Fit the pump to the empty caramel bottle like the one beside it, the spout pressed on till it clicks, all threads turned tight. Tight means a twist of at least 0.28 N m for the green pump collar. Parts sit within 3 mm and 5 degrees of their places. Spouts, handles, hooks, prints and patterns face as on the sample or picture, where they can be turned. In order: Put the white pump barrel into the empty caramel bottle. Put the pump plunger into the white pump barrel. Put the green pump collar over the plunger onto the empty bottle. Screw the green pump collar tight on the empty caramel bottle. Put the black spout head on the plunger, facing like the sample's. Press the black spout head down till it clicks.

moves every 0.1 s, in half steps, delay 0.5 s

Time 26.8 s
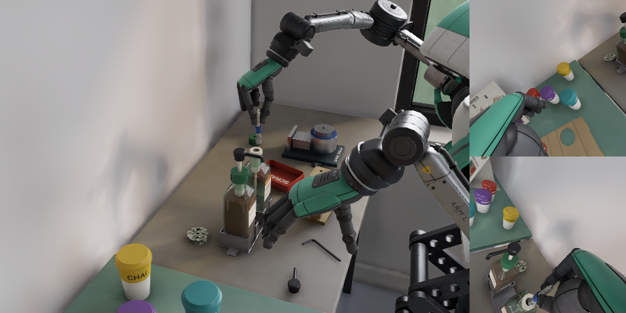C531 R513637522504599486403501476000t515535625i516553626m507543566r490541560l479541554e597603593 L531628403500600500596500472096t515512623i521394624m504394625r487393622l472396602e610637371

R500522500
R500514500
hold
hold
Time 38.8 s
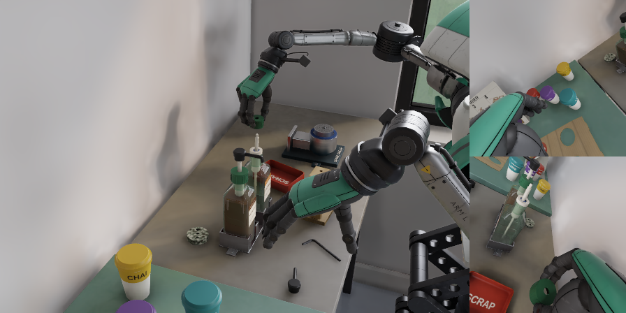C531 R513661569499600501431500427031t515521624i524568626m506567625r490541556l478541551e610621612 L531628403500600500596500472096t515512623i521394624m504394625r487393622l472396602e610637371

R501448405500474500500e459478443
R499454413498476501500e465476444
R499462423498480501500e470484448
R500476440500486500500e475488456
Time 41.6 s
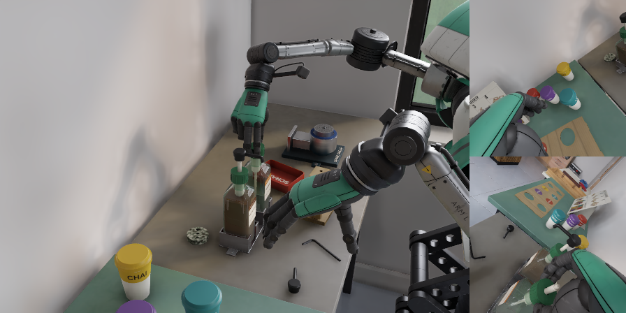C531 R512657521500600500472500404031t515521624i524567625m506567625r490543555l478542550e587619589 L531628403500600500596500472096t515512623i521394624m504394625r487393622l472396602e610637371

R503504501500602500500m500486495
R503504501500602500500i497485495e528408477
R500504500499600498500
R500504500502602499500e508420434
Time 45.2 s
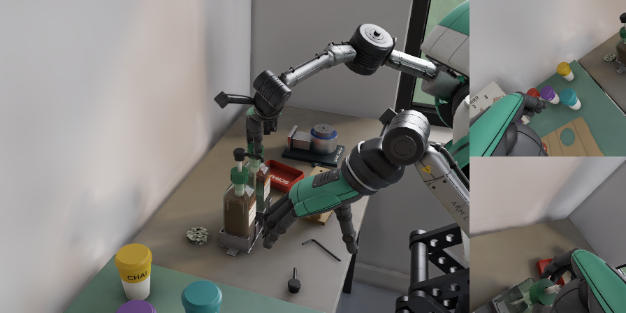C531 R513657522500600500485500599034t516520624i524569625m506568625r490543555l478542550e579607555 L531628403500600500596500472096t515512623i521394624m504394625r487393622l472396602e610637371

R501500502498396501500t500502500r500498507l500500506
R500500500498396501500r500499505
R501500502498396501500t500501500r500499505e530532569
R501500502499396498500r500500502
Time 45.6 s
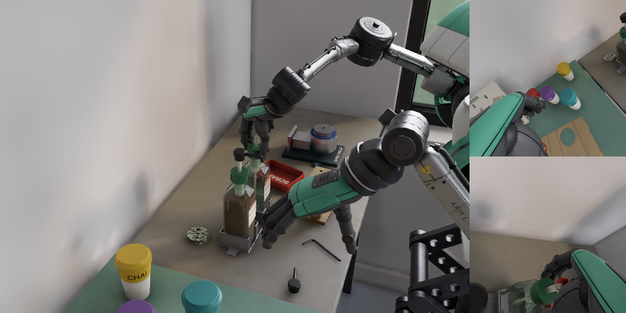C531 R513657521500600499439500580043t516516625i524574625m506574625r490542556l478540551e582606569 L531628403500600500596500472096t515512623i521394624m504394625r487393622l472396602e610637371

R499500503499396498500l501500501
R497498502497396499500
R497500502497396499500
R498500501497396499500
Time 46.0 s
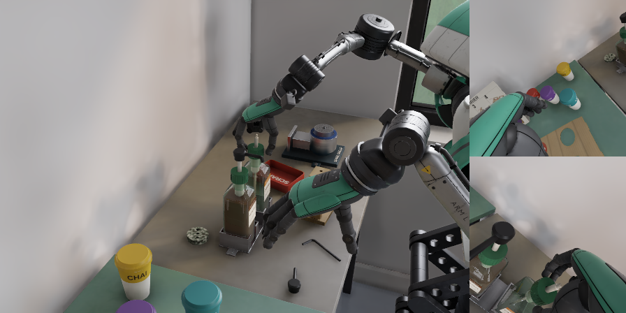C531 R513657521500600500401500517043t515517625i524576625m506576625r490540564l478539558e589610587 L531628403500600500596500472096t515512623i521394624m504394625r487393622l472396602e610637371

R500500500500394500500e468536459
R500500500500396500500
R499500498498410501500
R499502498498430501500
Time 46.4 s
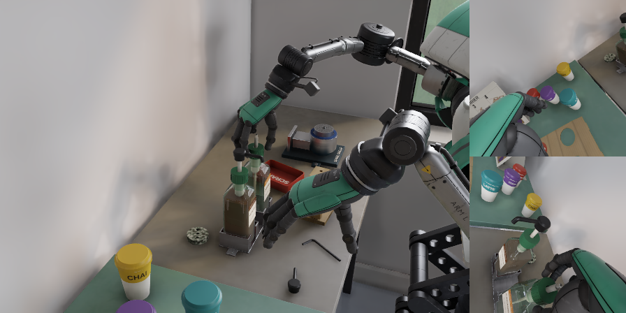C531 R513657521500600501416500446043t515518625i524576625m506576625r490540566l479539559e592619596 L531628403500600500596500472096t515512623i521394624m504394625r487393622l472396602e610637371

R500500500500460500500
hold
hold
hold
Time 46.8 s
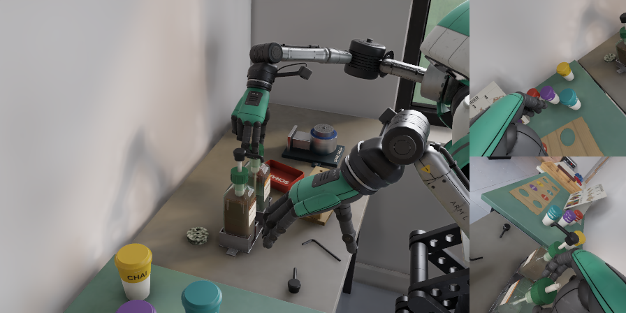C531 R513656521500600500474500403043t515518625i524576625m506576625r490540566l479539559e586627589 L531627403500600500596500472096t515512623i521394624m504394625r487393622l472396602e610637371

R500500500501504502500t500503500i500497500m500497500
R500500500500508500500t500505500i500495500m500495500
R500500500500512500500t500505500i500495500m500495500
R500500500500516500500t500505500i500495500m500495500e511496519
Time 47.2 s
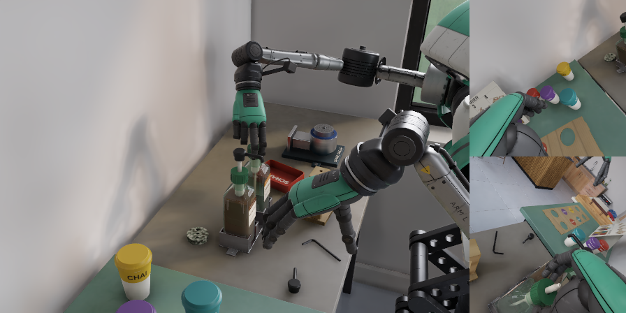C531 R513657521500600499507499400043t515518625i524576625m506576625r490540566l479539559e581628580 L531628403500600500596500472096t515512623i521394624m504394625r487393622l472396602e610637371

R500500500500532500500t499500500i500495500m500495500
R500500500500552500500t500505499i500498499m500498499
R500500500500576500500t502517496i499494498m500494497r500500498l500500498
R500500500500594500500t504528492i498491497m500490496r500500497e538472556
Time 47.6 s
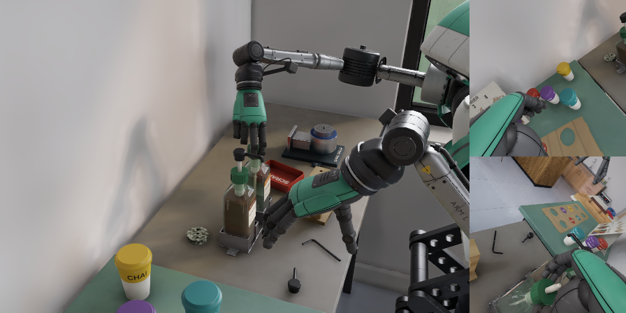C531 R513657521500600500505500400038t515520625i524573625m506573625r490540566l479539559e581628581 L531628403500600500596500472096t515512623i521394624m504394625r487393622l472396602e610637371

R502500499500602500500t504530491i498488497m499487495l501500497
R501500497498604501500i498487497m499486495r500500497
R499500496498606501500r500500497l501501498e514446503
R498500497500606500500l500500498
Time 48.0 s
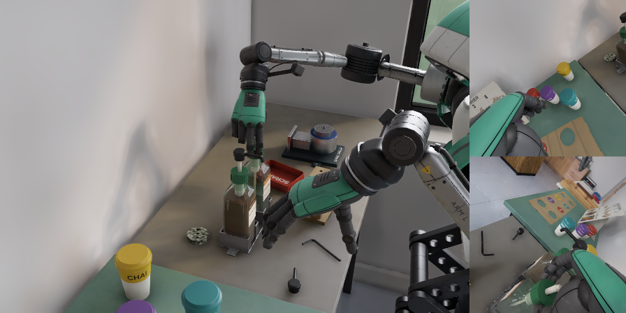C531 R513657521500600500475500403033t514521625i524569625m506570625r490540566l479539559e586627590 L531628403500600500596500472096t515512623i521394624m504394625r487393622l472396602e610637371

R499500498499606498500r500500497l500500498
R499500498500606500500e477452445
R497500499500606500500r500501497l500501498
R497500499502606499500
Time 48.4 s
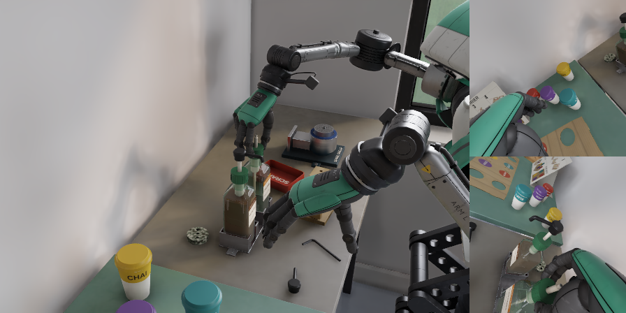C531 R513657521500600500423500436030t515524624i524569625m506570625r490540563l479539557e592620596 L531627403500600500596500472096t515512623i521394624m504394625r487393622l472396602e610637371

R498500501501608497500e462484405
R498500501502608499500r499501498l500501498
R500500500502606499500
R502500499501604497500
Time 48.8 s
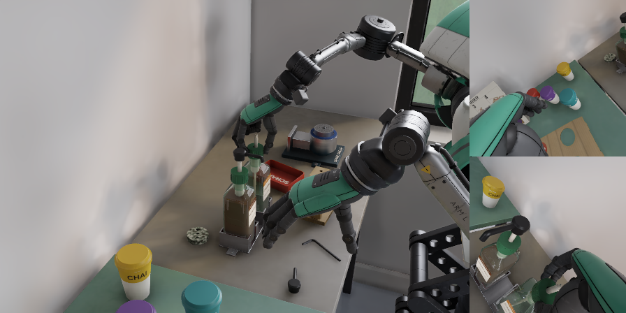C531 R512657521500600499400500505030t515524624i524569625m506570625r490540560l479540554e590610590 L531628403500600500596500472096t515512623i521394624m504394625r487393622l472396602e610637371

R502500499501590497500r500502499
R502500499501570497500
R502500499501540497500
hold
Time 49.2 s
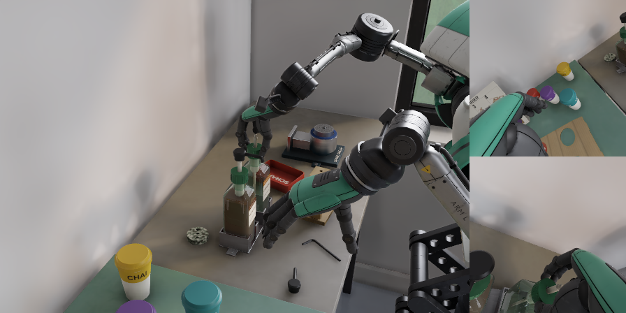C531 R512657521499600499430500572030t515524624i524569625m506570625r490541558l479541552e583606572 L531628403500600500596500472096t515512623i521394624m504394625r487393622l472396602e610637371

R503500501500502500500
hold
hold
R500498500500496500500t502521494i499490497m500489497
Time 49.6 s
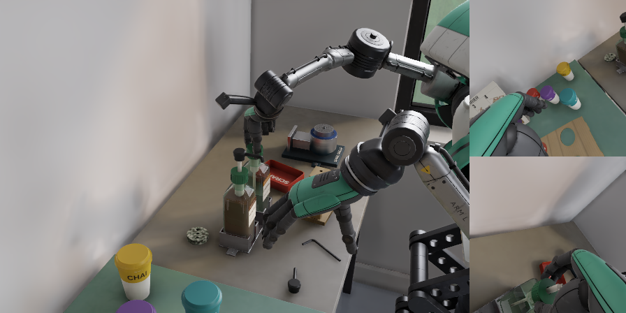C531 R512657521499600499486501599030t515524624i524569625m506570625r490543556l478542551e578611555 L531628403500600500596500472096t515512623i521394624m504394625r487393622l472396602e610637371

R500498500500492500500t501507498i500497499m500496499
R502500499499488498500t500499500i500501500m500501500
R503500501499484498500t500499500i500501500m500501500
R503500501500468500500t500499500i500502500m500502500
